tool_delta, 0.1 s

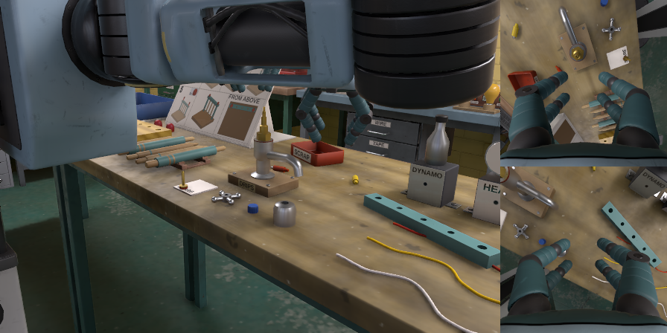R 137 149 674, 9 94 31, 95 1 -30, 37, tips 18 -26 131, 19 27 131, -19 26 131, -19 -26 131. L 4 104 900, 1 100 -6, -94 -1 -35, 42, tips 19 29 131, 19 -30 131, -19 -30 131, -19 30 131. Base. Camera 1174, 0 30 95, 100 -1 0

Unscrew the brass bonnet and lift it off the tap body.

R512515483499509500499t500499500i500500500m500500500r500500500 L519486543501492517497t500496499i500504499m500505499r500496499 B500500500
